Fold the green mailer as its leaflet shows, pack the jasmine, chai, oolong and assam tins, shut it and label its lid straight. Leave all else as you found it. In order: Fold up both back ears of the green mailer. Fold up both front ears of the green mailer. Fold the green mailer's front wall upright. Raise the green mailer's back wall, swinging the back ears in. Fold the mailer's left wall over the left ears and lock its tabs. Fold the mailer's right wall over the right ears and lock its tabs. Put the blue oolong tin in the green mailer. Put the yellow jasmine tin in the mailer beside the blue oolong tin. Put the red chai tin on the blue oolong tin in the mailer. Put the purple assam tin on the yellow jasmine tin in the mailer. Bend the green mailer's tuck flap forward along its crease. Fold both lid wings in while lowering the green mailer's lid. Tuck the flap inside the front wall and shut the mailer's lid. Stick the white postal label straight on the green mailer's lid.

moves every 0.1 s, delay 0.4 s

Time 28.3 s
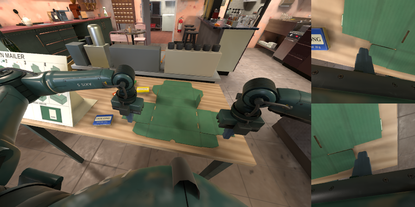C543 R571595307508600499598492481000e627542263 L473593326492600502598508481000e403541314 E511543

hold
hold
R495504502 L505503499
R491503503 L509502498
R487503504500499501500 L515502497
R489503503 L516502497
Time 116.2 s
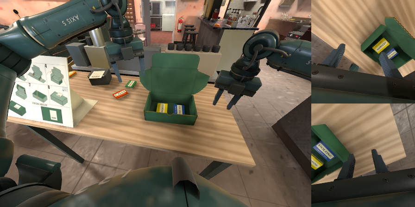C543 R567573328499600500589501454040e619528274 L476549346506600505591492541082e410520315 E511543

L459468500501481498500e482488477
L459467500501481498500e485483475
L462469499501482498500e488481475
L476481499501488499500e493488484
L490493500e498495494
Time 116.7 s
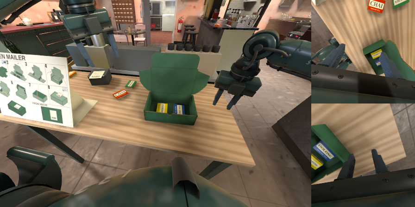C543 R567573328499600500589501454040e619528274 L455532346508599509571488569082e397512303 E511543

hold
hold
hold
B500501500
B500503499
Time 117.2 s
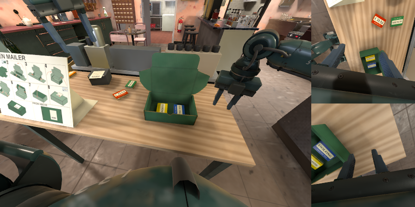C543 R567573328499600500589501454040e619528274 L442522346509599512554485583082e392506293 E511543

B499506498
B499508497
B498510496
B498512495
B498515494
B498517493
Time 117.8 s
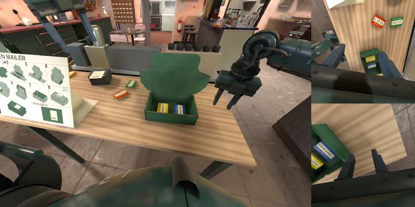C543 R567573328499600500589501454040e620528274 L442522346509599512555485583082e392505293 E511543

B498519492
B498521492
B497523491
B497525491
B497527490
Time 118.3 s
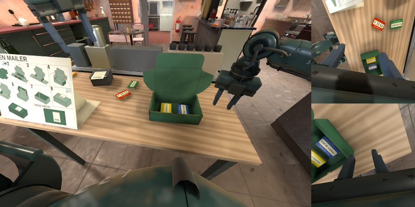C543 R567573328499600500589501454040e620528275 L442522346509599512555485583082e393505293 E511543

B497529489
B496530488
B496532488
B496533487
B496535486
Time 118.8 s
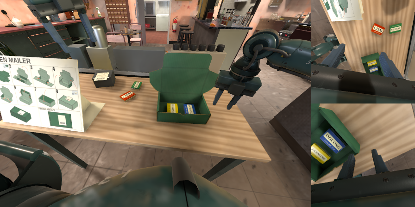C543 R567573328499600500589501454040e621528275 L442522346509599512555485583082e393505293 E511543

B495536486
B495538486
B495538485
B496539484
B496540485
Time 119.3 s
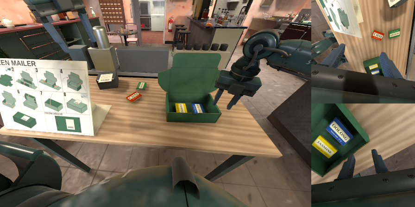C543 R567573328499600500589501454040e621528275 L442522346509599512555485583082e393505292 E511543

B495541485
B495541484
B495542483
B495542484
B495542484
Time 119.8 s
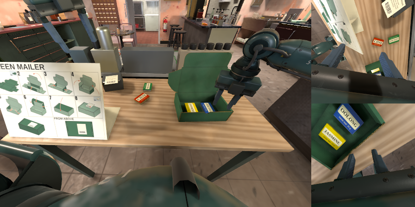C543 R567573328499600500589501454040e621528275 L442522346509599512555485583082e393505293 E511543

B495543484
B495543483
B495542484
B495542483
B495542484
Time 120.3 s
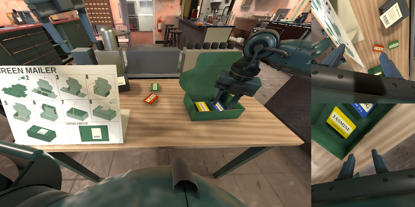C543 R567573328499600500589501454040e621528275 L442522346509599512555485583082e394505292 E511543

B495541484
B495540485
B495539485
B496538485
B496537485
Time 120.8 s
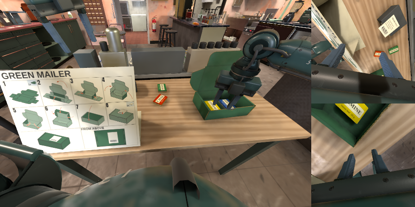C543 R567573328500600500589501454040e621528275 L442522346509599512555485583082e394505293 E511543

B496536486
B496535487
B496533488
B496532488
B496531488
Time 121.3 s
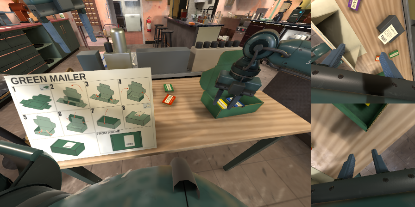C543 R567573328499600500589501454040e621528275 L442522346509599512555485583082e393505292 E511543

B496529489
B497526489
B497524490
B497523491
B497522492
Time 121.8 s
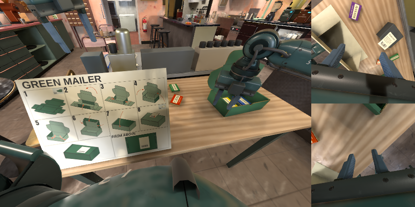C543 R567573328500600500589501454040e621528275 L442522346509599512555485583082e393505293 E511543

B498520493
B498517493
B498514494
B498512495
B499510496
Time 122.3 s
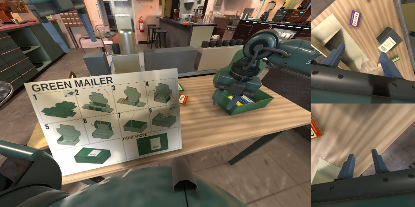C543 R567573328500600500589501454040e620528275 L442522346509599512555485583082e393505293 E511543

B499508497
B499506498
hold
hold
hold
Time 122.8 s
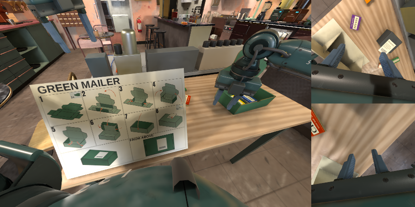C543 R567573328500600500589501454040e620528274 L442522346509599512555485583082e392505293 E511543

hold
hold
R491507518500499500538 L497521501497501502497
R482514535500498500500 L495542501494502505497
R476518544499497500500 L493553503492503506500
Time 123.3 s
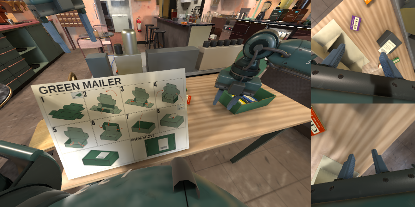C543 R567573328499600500589501454040e619528274 L442522346509599512555485583082e392505293 E511543

R477518544500497500500 L494552501493503505500
R478517544501497500500 L495551500495502504500e493516501
R477518544501497500500 L497552500e492515498
R476518544500497500500 L498553500
R478518542500497500500 L499551500
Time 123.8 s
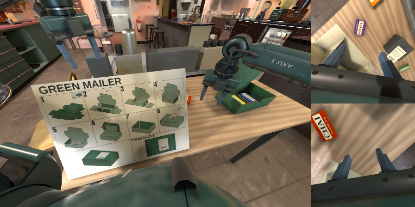C543 R560578341499600499590500457064e611530283 L440538346503600503558496582079e390510295 E511543

R483513535501497500500 L500551500
R487510525 L500552500
R494505513 L500552499
L500547499500500500500e498511501
R500500501 L500529499
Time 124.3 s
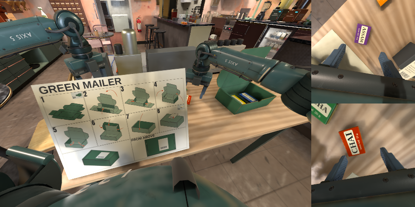C543 R548587363500600499592500462078e589534298 L439565346500600500559500581079e386519294 E511543

L500510500
hold
hold
L500500500
hold
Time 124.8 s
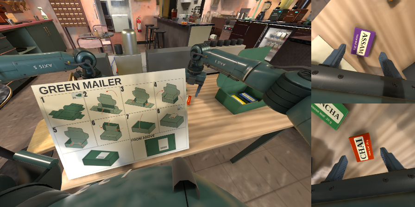C543 R546589368500600500593500463078e581535301 L439587346500600500559500581079e385526295 E511543

R500508501 L500508500
R500521503 L500521499
R499531504 L500530499500499500500
R499529502 L500529499
R500519501 L500520499500500500500
R500509500
L500502500
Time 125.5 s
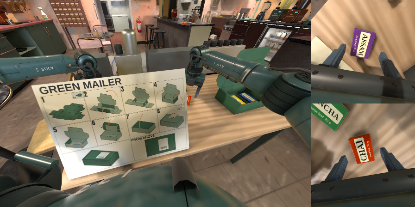C543 R546593369500600500593500463078e580537302 L439590346500600500559500581079e385528295 E511543

hold
hold
R500500500500500500495 L500500500500500500495
hold
R500500500500500500495 L500500500500500500495
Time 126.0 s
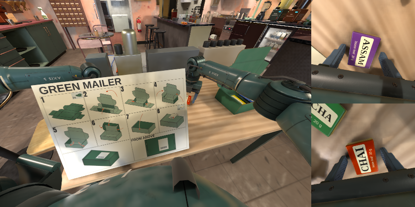C543 R545601369500600500593500463078e579542302 L439599346500600500558500581079e385530296 E511543

hold
R500500500500500500495 L500499500500500500495
hold
R500500500500500500495 L500500500500500500495
hold
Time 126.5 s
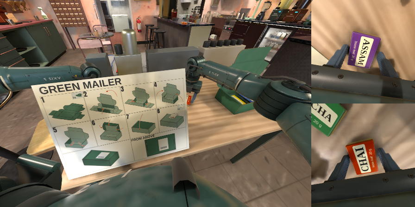C543 R545601369500600500593500463068e579542302 L439599346500600500558500581069e385530296 E511543

R500500500500500500495 L500500500500500500495
hold
R500500500500500500495 L500500500500500500495
hold
R500500500500500500495 L500500500500500500495
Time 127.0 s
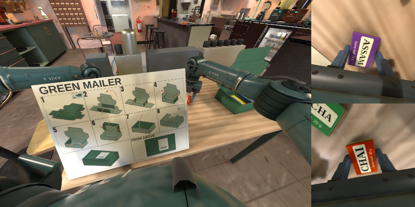C543 R545601369500600500593500463055e579542302 L439599346500600500558500581055e385530296 E511543

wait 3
R502480498 L501478501
R504461493500499500500 L501456501e499487496
R510455481500496500500 L501444500e500481495
R515465469500494500500 L500445500
R520473461500493500500 L500446501
R521474458499493500500 L500446501
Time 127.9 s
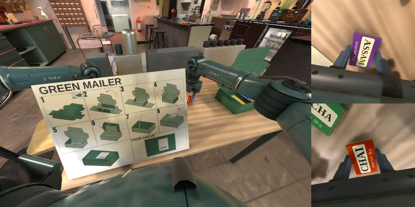C543 R546599369500600500593500463054e580541301 L439597346500600500558500581054e385530295 E511543

R522475457499492500500 L500447500
R521476459499493500500 L501447500
R517482467500494500500 L501446500500500499500
R511488477499496500500 L500446501501500499500e508479500
R505494489 L500446501504500497500e507479497
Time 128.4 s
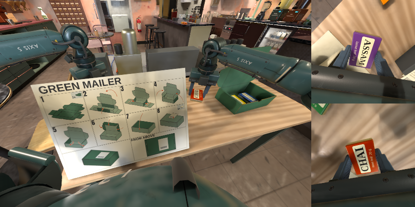C543 R553581354500600501596500472054e599532293 L439567346500600500558500581054e386521294 E511543

R501498497 L500447501506500496500e505481495
R500500500 L500446501507500495500
R500500500 L500450501506500495500e506481495
L501468500504500497500
hold
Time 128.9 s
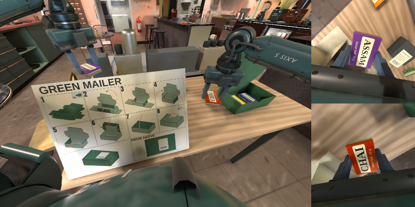C543 R561572339500600500598500481054e611529284 L439540346502600502558497581054e389512294 E511543

L500500500
hold
hold
hold
hold
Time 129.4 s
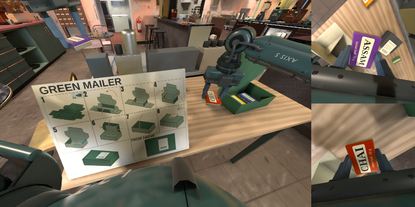C543 R561573339500600500598500481054e611529284 L439520346508599511558486580054e392505293 E511543

B500498501
B500496502
B500493503
B500491504
B500489505
B501487506
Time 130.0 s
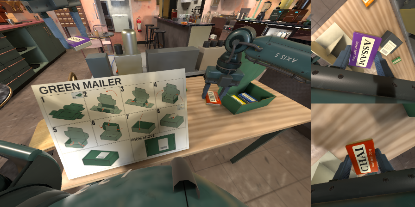C543 R561573339500600500598500481054e611529284 L439521346508599511558486580054e392505293 E511543

B501484507
B500482507
B500481508
B500479509
B501477511
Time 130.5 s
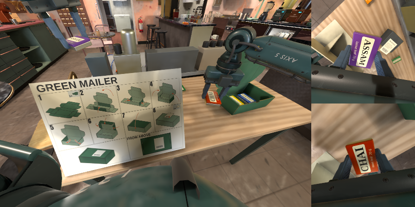C543 R561573339500600500598500481054e610529284 L439521346508599511558486580054e391505293 E511543

B501474511
B501473512
B501471513
B501470514
B501468514
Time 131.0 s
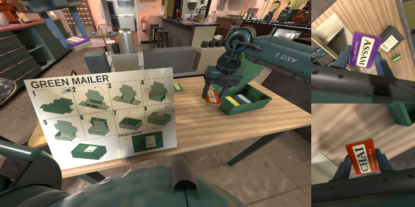C543 R561573339500600500598500481054e610529283 L439521346508599511558486580054e391505293 E511543

B501466514
B501465515
B501464516
B501463517
B501462517
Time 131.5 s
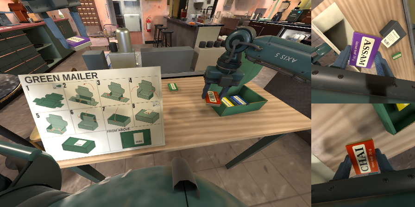C543 R561573339500600500598500481054e609529283 L439521346508599511558486580054e390505293 E511543

B501461518
B501460518
B502459518
B502458518
B501458518
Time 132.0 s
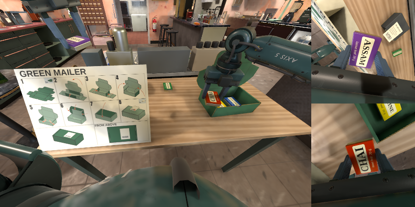C543 R561573339500600500598500481054e609529283 L439521346508599511558486580054e390505294 E511543

B501458518
B501457519
B502458519
B502458519
B502458519
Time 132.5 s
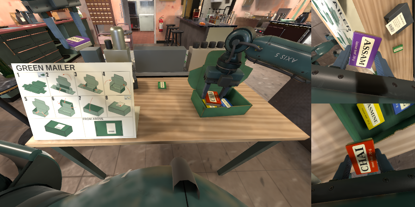C543 R561573339500600499598500481054e609529283 L439521346508599511558486580054e390505294 E511543

B501458519
B501458518
B501458518
B501459518
B501460518
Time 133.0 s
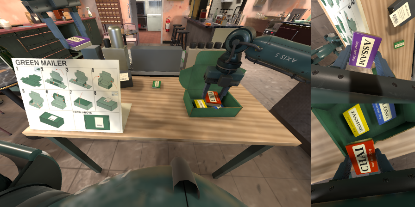C543 R561573339500600500598500481054e609529283 L439521346508599511558486580054e390505294 E511543

L499500500 B502461517
B502462517
B501464516
B501464516
B501466515
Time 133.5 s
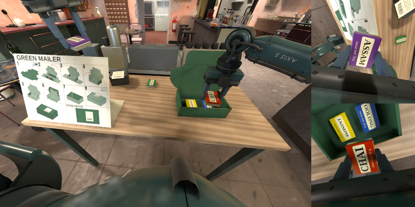C543 R561573339500600500598500481054e609529283 L439521346508599511558486580054e390505294 E511543

B501466515
B501468514
B501470513
B501472513
B500473512
